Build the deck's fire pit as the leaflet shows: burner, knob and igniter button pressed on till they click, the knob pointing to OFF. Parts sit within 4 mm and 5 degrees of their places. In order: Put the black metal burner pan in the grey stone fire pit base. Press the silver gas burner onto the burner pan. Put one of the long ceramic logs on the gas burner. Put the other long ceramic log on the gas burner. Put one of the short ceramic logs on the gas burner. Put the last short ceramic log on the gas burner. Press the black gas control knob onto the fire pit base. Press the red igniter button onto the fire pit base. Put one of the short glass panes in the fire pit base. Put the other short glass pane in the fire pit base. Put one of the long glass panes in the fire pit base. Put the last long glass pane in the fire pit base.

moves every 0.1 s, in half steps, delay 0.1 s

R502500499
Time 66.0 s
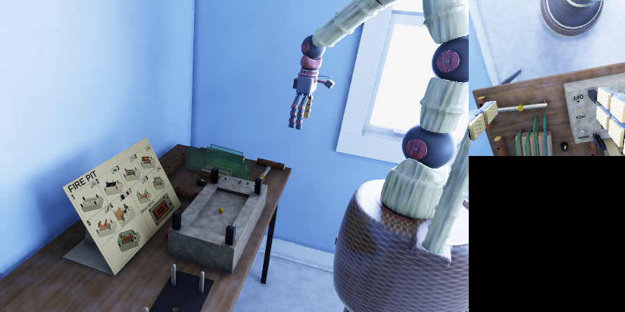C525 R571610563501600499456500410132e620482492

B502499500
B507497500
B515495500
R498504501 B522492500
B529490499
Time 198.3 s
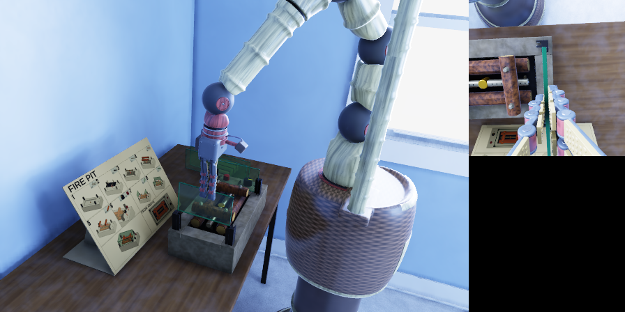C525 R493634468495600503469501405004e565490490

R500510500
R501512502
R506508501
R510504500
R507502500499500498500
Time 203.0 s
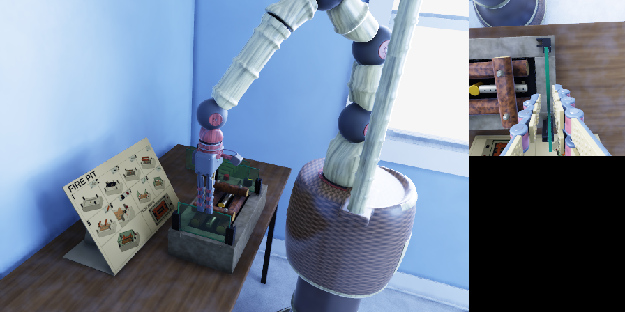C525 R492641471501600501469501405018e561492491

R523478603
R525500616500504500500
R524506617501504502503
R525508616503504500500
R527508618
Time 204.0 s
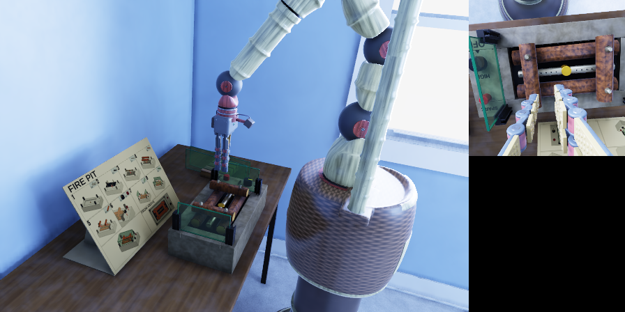C525 R502637527501600499464499407023e569489512

R525506619
R525506619503504500500
R525508619503504500503
R525508619
R525510619502502499500
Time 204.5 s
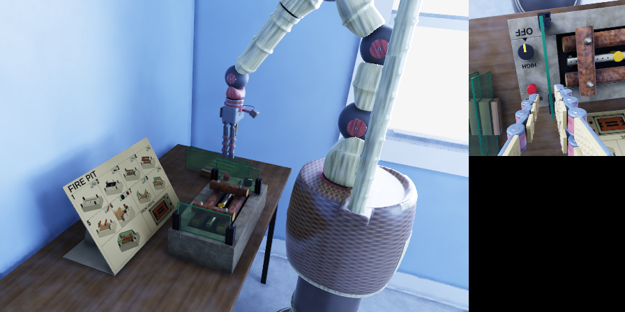C525 R508638560500600499461499408023e568491524

R525514619502504499500
R525522616
R523538610503504500500
R520556600
R518578580
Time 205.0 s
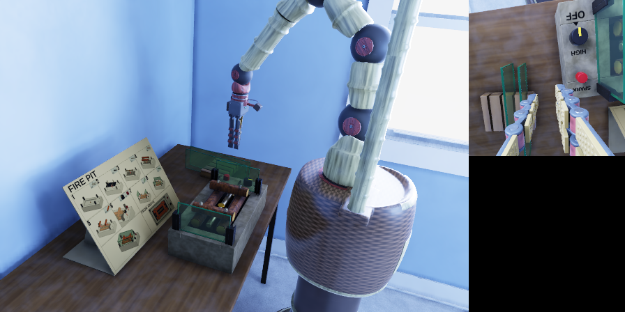C525 R513644586500600498459498409026e564498541

R513590558504502499500
R509584531
R504562512
R500534500
hold
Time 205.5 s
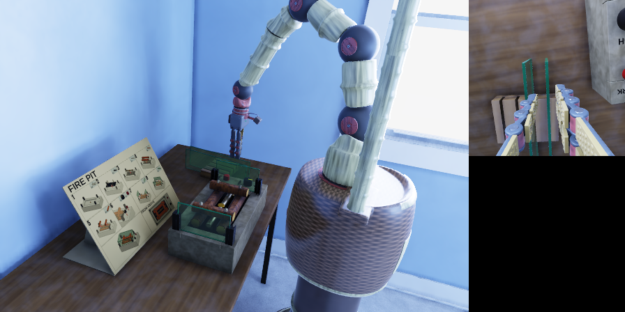C525 R515662596500600500458500409026e558508552

hold
hold
R502502499
hold
hold
R500502497
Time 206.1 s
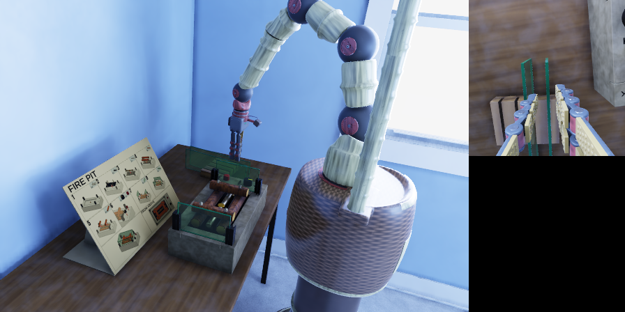C525 R515663596500600500458500409026e557508551

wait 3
R482502506
R462502516
R444504525
R437504530498500501500
R433502531
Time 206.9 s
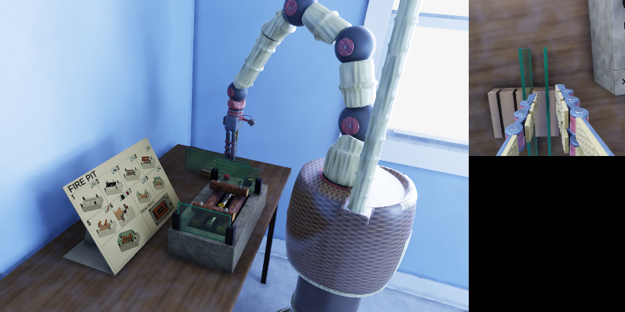C525 R505663601500600500458500409026e552512554

R435502529
R438506527
R444514525501500502491
R464530515
R486542505
